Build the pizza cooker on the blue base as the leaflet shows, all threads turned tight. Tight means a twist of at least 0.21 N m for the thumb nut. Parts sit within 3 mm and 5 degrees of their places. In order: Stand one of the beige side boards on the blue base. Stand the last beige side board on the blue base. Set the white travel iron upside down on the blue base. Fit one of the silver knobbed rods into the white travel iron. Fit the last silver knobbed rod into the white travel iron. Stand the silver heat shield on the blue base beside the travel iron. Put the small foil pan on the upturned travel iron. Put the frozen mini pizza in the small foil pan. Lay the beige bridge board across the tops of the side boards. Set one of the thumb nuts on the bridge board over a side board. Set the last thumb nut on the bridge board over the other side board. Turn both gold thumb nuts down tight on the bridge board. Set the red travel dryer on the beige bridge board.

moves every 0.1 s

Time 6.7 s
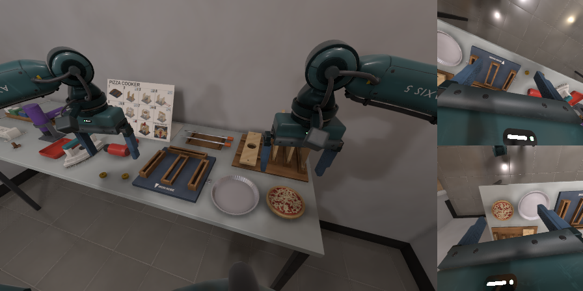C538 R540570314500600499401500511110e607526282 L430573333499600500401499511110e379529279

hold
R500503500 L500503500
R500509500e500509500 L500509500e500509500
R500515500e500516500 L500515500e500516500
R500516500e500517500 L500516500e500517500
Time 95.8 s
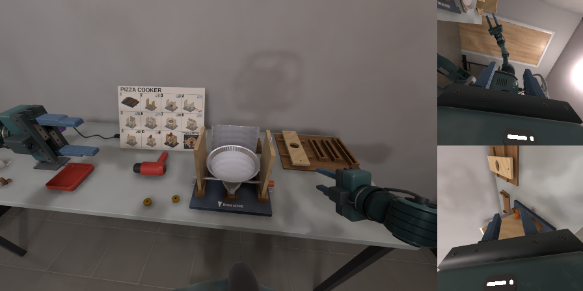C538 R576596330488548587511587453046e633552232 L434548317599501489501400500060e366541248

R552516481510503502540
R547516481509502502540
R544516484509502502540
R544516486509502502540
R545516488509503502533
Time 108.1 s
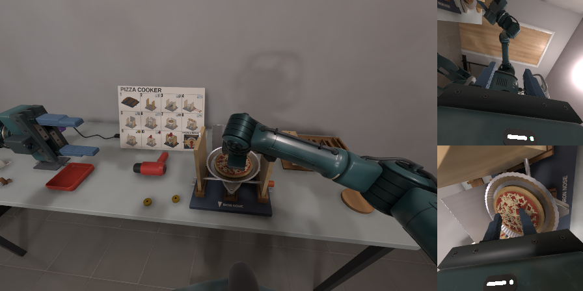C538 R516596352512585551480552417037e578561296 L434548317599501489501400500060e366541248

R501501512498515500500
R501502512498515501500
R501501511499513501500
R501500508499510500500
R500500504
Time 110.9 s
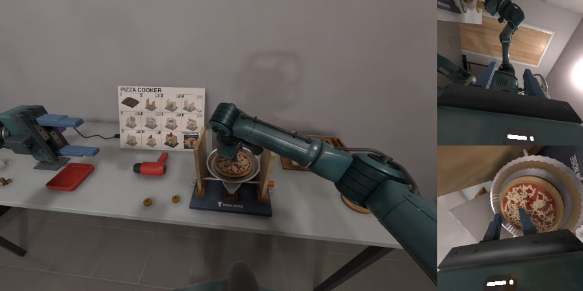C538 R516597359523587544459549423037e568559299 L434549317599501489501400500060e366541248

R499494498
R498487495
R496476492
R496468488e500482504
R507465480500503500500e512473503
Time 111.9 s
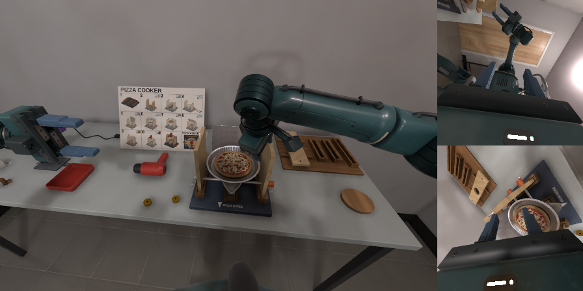C538 R534575338531587539446550432050e586537296 L434549317599501489501400500060e366540248

R545496463499512500500e539466477
R545496463499512500500e538467473
R546498463499512500500e535467469
R546500462499512500500e535470465
R544502463499512500500e532476464
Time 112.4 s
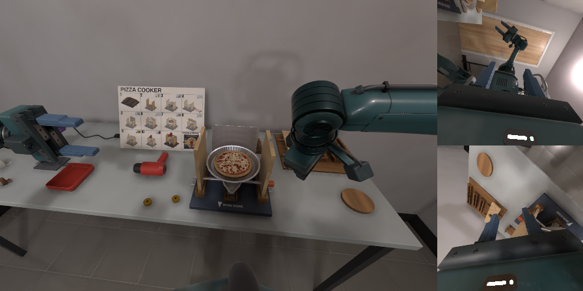C538 R557574319538587532433550445050e606521281 L434549317599501489501400500060e366541248

R543504464499512500500e530486464
R535504471499510500500e525496470
R525503480500507500500
R513502490500504500500
hold
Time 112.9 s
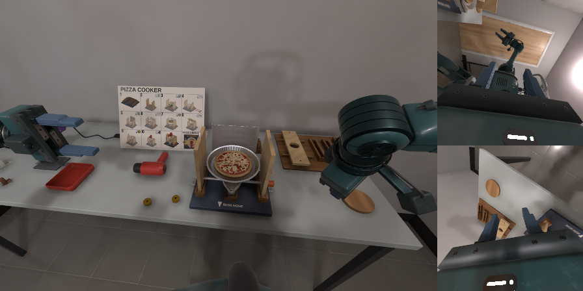C538 R570575308542587527426549454050e617518268 L434548317599501489501400500060e366541248

hold
R500500500
B502500500
B509498500
B523494500
B538490500
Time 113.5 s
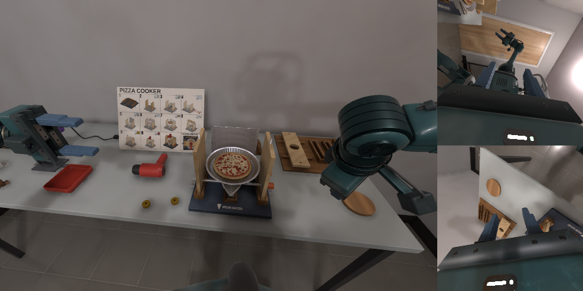C538 R570575308542587527426550454050e618518268 L434548317599501489501400500060e367541249

B550488501
B555487501
B552487501
B543489500
B530493500
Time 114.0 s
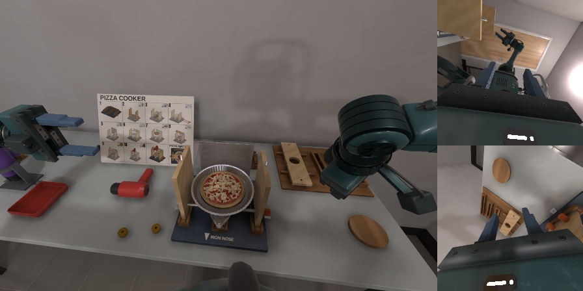C538 R570575307542587526426549454050e617518267 L434548317599501489501400500060e366541248

R499499498 B514497500
hold
hold
hold
hold
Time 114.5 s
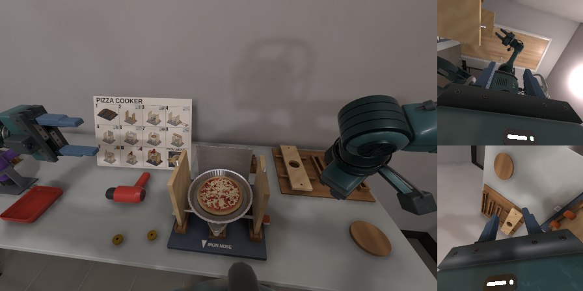C538 R570575308542587526426549454050e617518268 L434548317599501489501400500060e366541248

hold
hold
R501506508501502502540 L499513498501500507490
R502513518502504505540 L499528496502500516500
R504522529504507508540 L498545493503500525500
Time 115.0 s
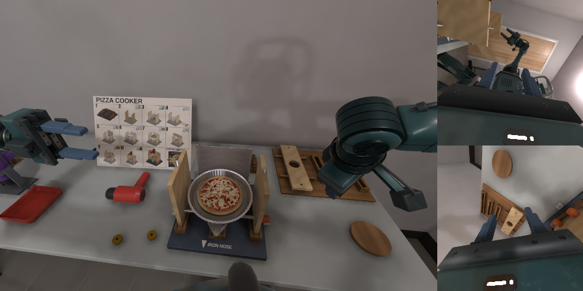C538 R570578311540588526424548456065e618520268 L434554316599511489511401499050e366541247

R505527537506509511532 L497556491503500532500
R506531542506511512500 L495563490503500536500
R506532544506511512500 L493564490504500537500
R506532545507510512500e498517507 L492564490504500536500
R506531545507510513500e496515508 L491564490504500536500
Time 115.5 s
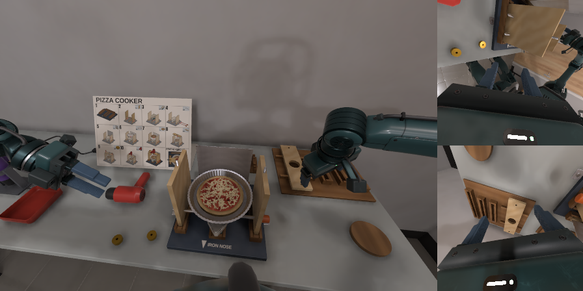C538 R573593332527592529409534476097e618530271 L431585311574566491566425493050e366540244

R505531545507510513500 L490563490504500536500
R505531545507510512500 L489561490504501537500
R506531545507511512500 L488559490504501537500
R506531545507511512500 L488555491504500536500
R505531545507510512500 L490544493504500529500
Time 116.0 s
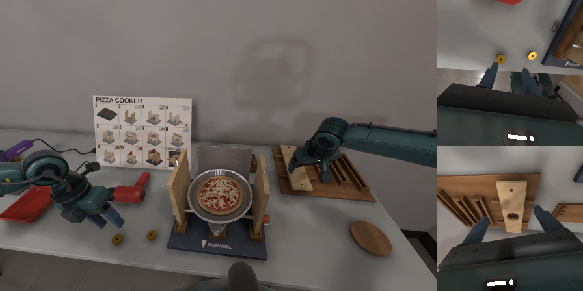C538 R577610355514592536401515498097e613540277 L426616306519598496598481489050e367543252

R505529543507510512500e485520514 L493531496503500521500e506508526
R504523535506508510500 L495516499502500512500
R503516525504506508500
R501508513
R500502505
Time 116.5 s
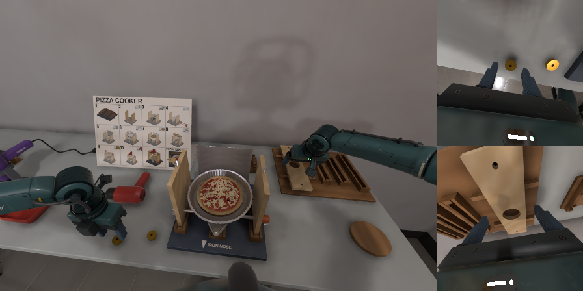C538 R579621370505591541401500511097e607548283 L424625305499600499599501489050e369545259

R499500501501500500500 L500500500
hold
R500500500
hold
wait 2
R499499499
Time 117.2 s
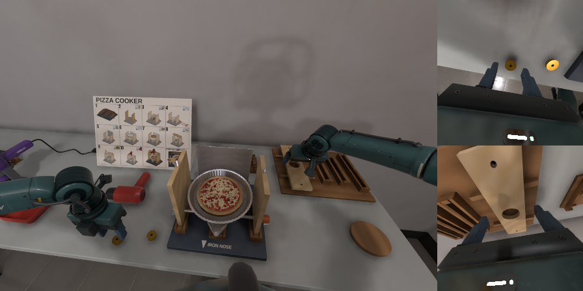C538 R579621370505591542401500511097e607548283 L424625305499600499599501489050e369545259

hold
hold
hold
R501506502 L501508498
R503512505500500501500 L502516497
R502517507 L501519498
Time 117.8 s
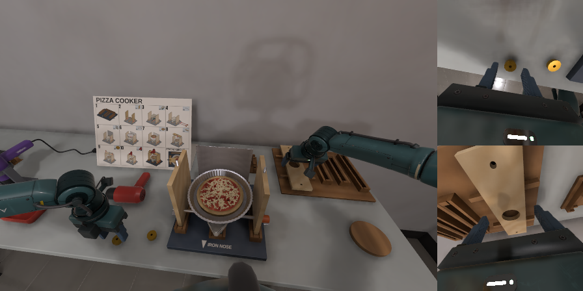C538 R579623371504591542401500511097e606550283 L425628304499600499599501489050e369546260

R502517507 L500516500501500500468
R501515507 L500511499
R501513506
L500500500
R500503501
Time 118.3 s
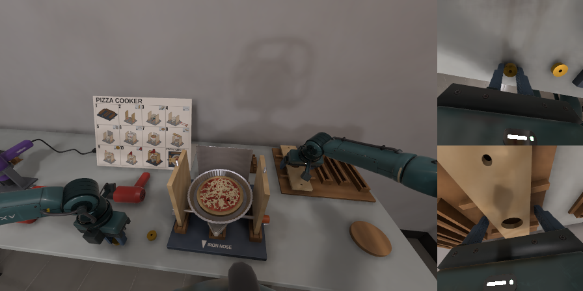C538 R580630374504591542401499511097e603554285 L425633304499600500599501489025e370547261

R500500500
R500500500500500500460
R500500500500500500460 L500500500500500500492
R501500500500500500460
R500500500500500500460
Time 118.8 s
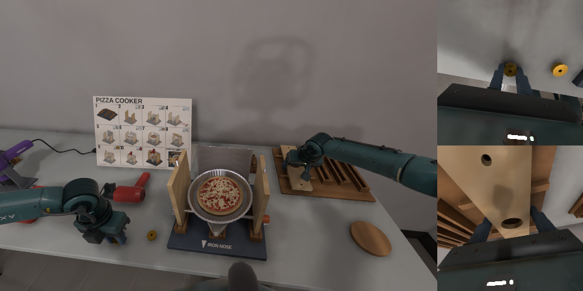C538 R580630374504591542401499511076e603554285 L425633304499600500599501489025e370547261

R500500499500500500460
R500500499500500500490
R500500500500500500490
R500500500500500500490
hold
R500500500
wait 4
R500490500 L500490500
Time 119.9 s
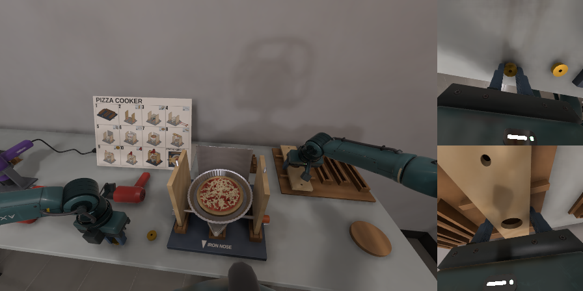C538 R580630374504591542401499511072e603554285 L425633304499600500599501489025e370547261

R499478499500499500500e506486498 L500479502
R491465495501494500500e511480495 L501467507
R480460488500488500500e513479492 L502459514
R474460484500483500500e514480490 L502454521
R471462482500481500500 L503454525499500500500
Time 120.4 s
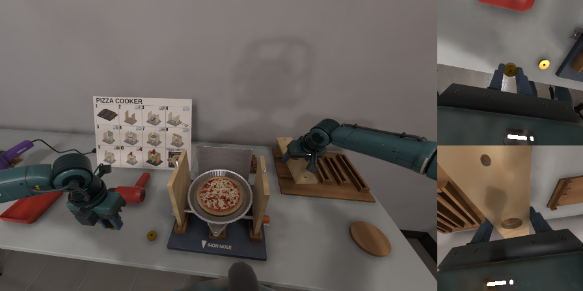C538 R573614370497591542400499496072e608545282 L425615309499600500599501489025e369544261

R469464480500481500500 L503455526
R469462481500481500500 L503455526
R470462480500481500500 L503455526
R469462480500480500500e502492497 L503454526e509488521
R470463480500481500500e501484498 L503455526
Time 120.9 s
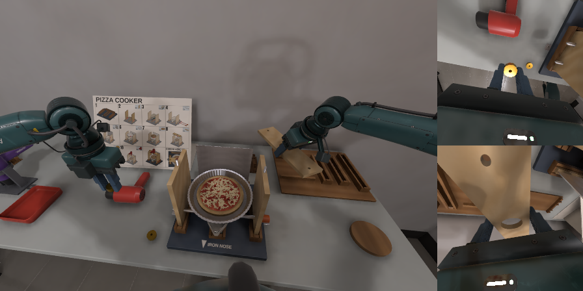C538 R557594360483590539408499462072e612538279 L427591322500600499599500489025e373540270

R470464480500481500500e499480499 L503455526
R470463480500481500500 L503456526
R470464480500480500500 L503457525
R470465480500481500500 L502466520
R468468479500481500500 L502476514
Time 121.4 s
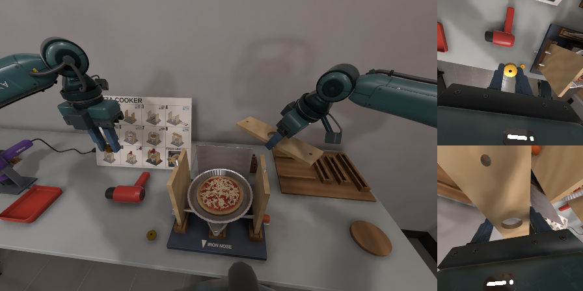C538 R541575349471590531426500433072e610530279 L429568335500600499599500489025e380534281

R467472477500481500500 L501488507
R466477476500481500500 L500496502
R465484475500481500500e489491508
R464490475500481500500
R463498475500481500500
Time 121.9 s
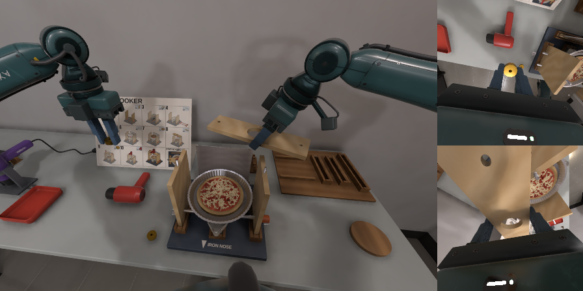C538 R524565337462591520453500412072e605526283 L429566337499600499599500489025e381533283

R463507474500480500500
R464513474500481500500
R466515476500482501500
R472514480500485501500
R480510486500489500500e489502507
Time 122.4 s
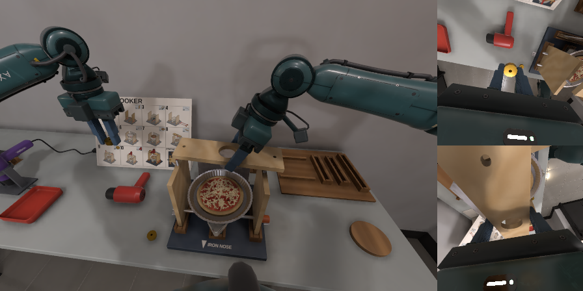C538 R506570325458590507484500401072e597529290 L429566337499600499599500489025e381533283

R490505492
hold
hold
hold
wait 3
R501501500
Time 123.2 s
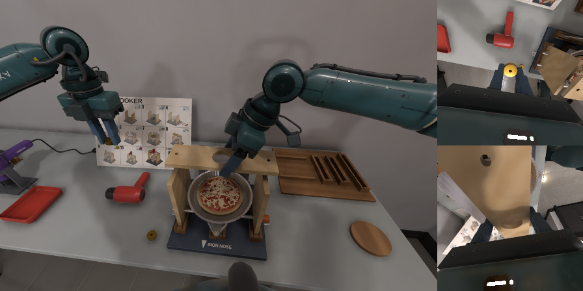C538 R503572323458591505489500401072e595529291 L429566337499600499599500489025e381533283

hold
R500500500
hold
hold
R498501499500499501500
R496503499
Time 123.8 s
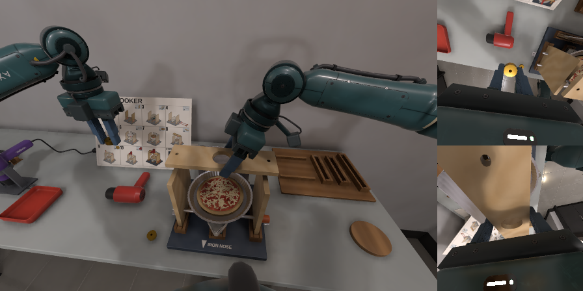C538 R503572323457590505489500401072e595529291 L429566337499600499599500489025e381533283

R497505499
R499506499
R500508499
R500509500
R501510500
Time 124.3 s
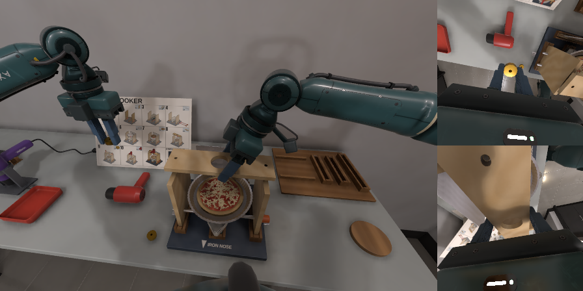C538 R502576322457590504489500401072e595531291 L429566337499600499599500489025e381533283

R500509500
R500506500
hold
hold
hold
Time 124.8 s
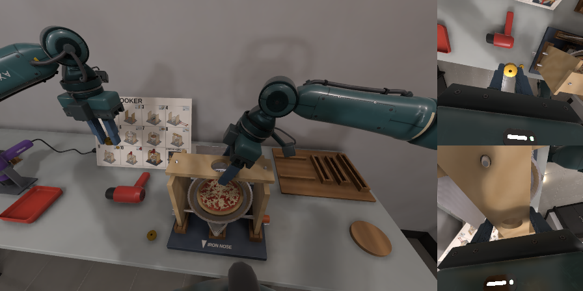C538 R502578322457590504490500401072e595532291 L429566337499600499599500489025e381533283

R500501500500500500525 L510500499
L521499497
L536499494
L546499493e519493521
L552499492e524491524
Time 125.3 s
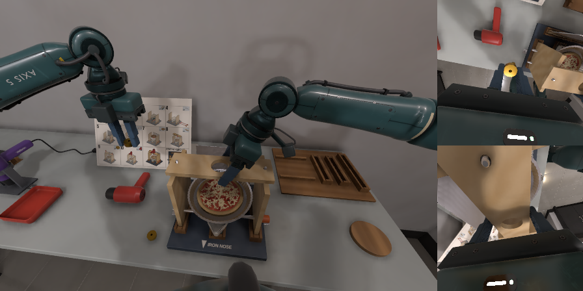C538 R502579322457590504490499401080e595533291 L445566334499600499599501489025e386532289

R501499500 L553498491e527492525
R504490499 L553498491e530493525
R510480499500498500500 L553498491e534493525
R521472497501493499500 L553499492500499500500e537493524
R533470496503486497460 L553499492e539493522
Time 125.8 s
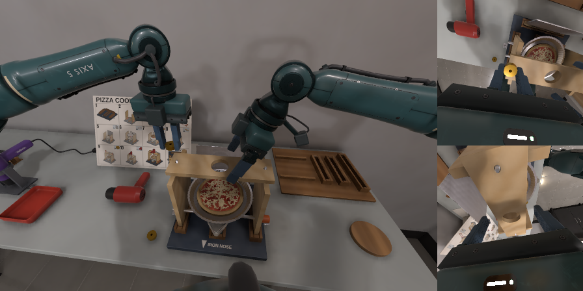C538 R508570321458591502496501400097e598530289 L473565330499600499599501490025e403528302

R544476494505477495460 L554498491e541492520
R551486493506470493460 L554498491
R555494493506468492460 L554499492
R557499493506468492468e523502480 L553499492
R557501493506469492500e523501478 L553498491
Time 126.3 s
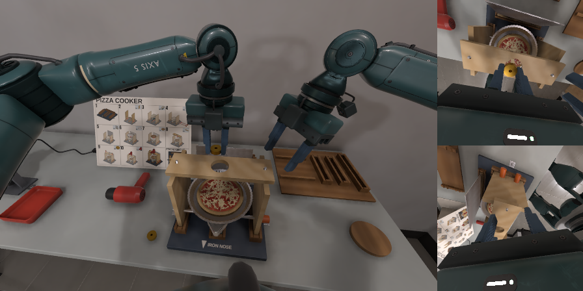C538 R536565318470595493547509412055e610529280 L501564325499600499599501490025e426524311

R556500493507469493500e522502477 L553498491
R556500493506469493500e521505477 L553499492
R557500494506468492500e520503476 L551499492
R557500495506468492500 L541499493
R556498495507468492500 L529499495
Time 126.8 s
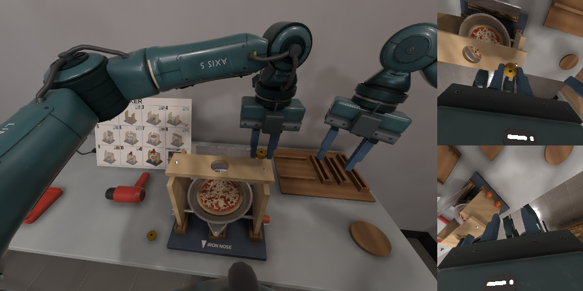C538 R565564315487599492588508453045e620531267 L526564321499600500599501490025e451522312

R555497495507469492500 L515500498
R553497495506469492500
R543498496504474494500
R530499497503481496500
R515499499502490498500
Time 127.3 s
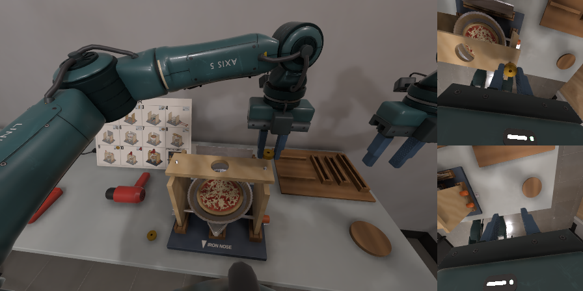C538 R587563313499600498600501495045e627533256 L528564320499600500599501490025e454522311

R506499500
hold
hold
L500507499
L500514497500500499500
L500516497
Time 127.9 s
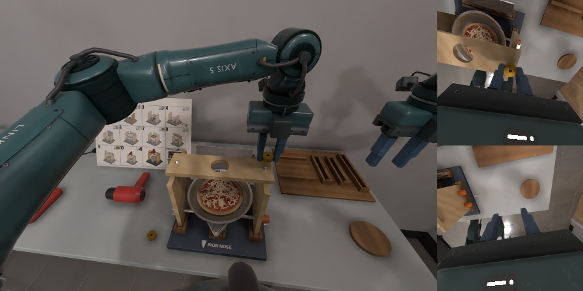C538 R588563313499600499600501496045e628533255 L528567320499600500600501490025e454523312

L500513498
L500510499
L500508500
L500504500
hold
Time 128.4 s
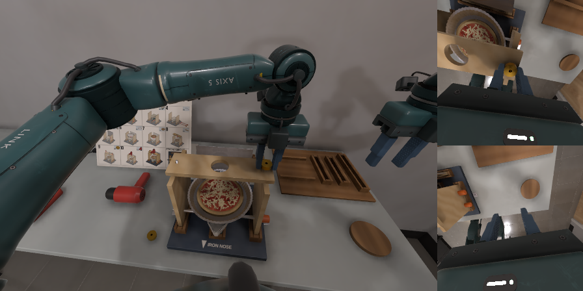C538 R588563313499600499600501496045e628533255 L528571319500600500599500490025e453525312

hold
L500501501500524500490
L500501501501548500500
L500501501501560499500
L500501501500558499500
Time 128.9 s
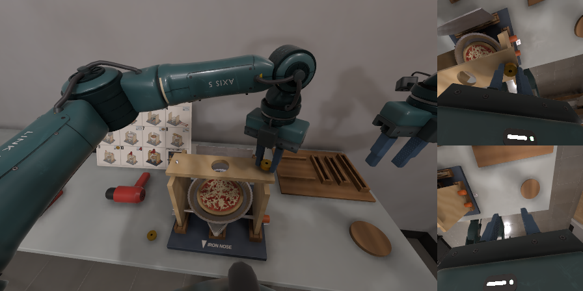C538 R588563313499600499600501496045e628533255 L528571319500600500574500433025e453527313

L500501501500538499500
hold
L501501500500503500500
hold
hold
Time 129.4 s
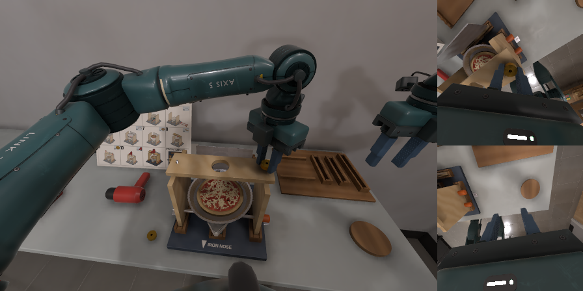C538 R588563313499600499600501496045e628533255 L528571319499600500557501418025e453527313

hold
hold
L500501500500500499517
hold
hold
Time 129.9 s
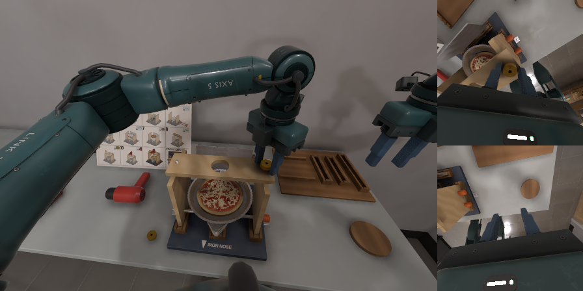C538 R588563313499600499600501496045e628533255 L528572319500600500557500418041e453528313

hold
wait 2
L500494501
L500484501
L500470500
L500458499e505472493
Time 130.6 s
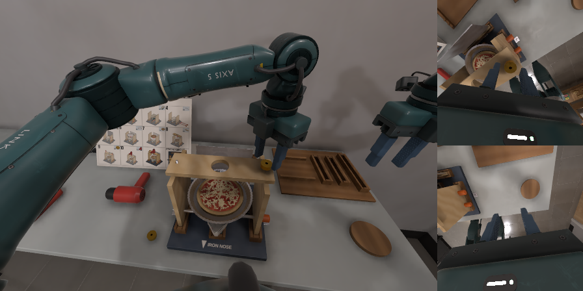C538 R588563313499600499600501496045e628533255 L528565320500600500557500418042e453524312

L490457497500496500500e493466492
L471468494500488501500e472467492
L455484493499481500508e455476494
R499500500 L447495492499478500500
L446504491499477500500
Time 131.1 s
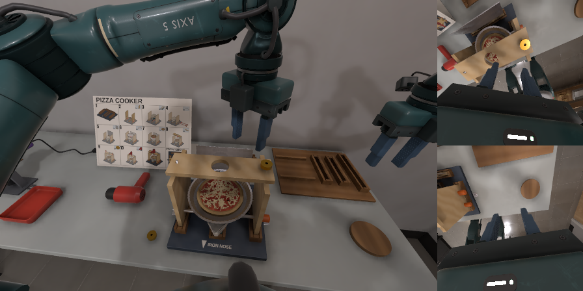C538 R588563313499600499600501496045e628533255 L513551317501600500574500433050e438511308

L446510491500477501500
L447513491500478501500
L447515491499478501500
L447516491499478500500
L447517491499478500500
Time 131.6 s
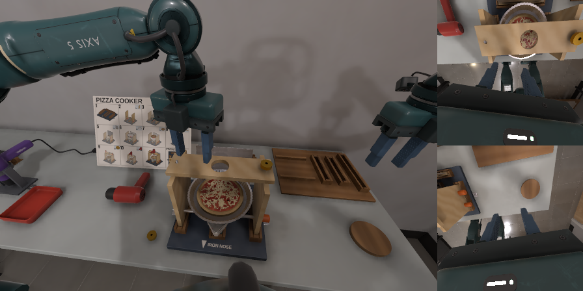C538 R588563313499600499600501496045e628533255 L485558313501600500595499467050e410515302

L448519492500477501500
L450523492500476501500e455514471
Re500497499 L455528493499476501500e458515470
L459534493499475500500
L466540494500474500500
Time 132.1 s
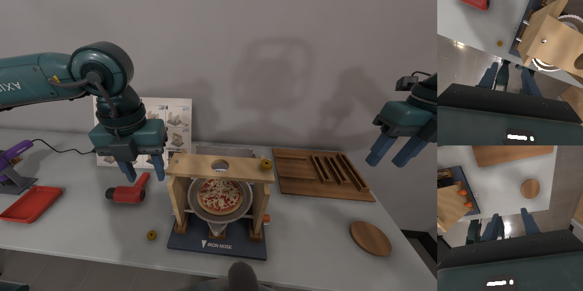C538 R588563313499600499600501496045e628532255 L460571309501600500599500510050e387523287

L473546495500474501500
L481549497499474501500
L487552498499475500500
L493553499500477500500
L497554500500478500500
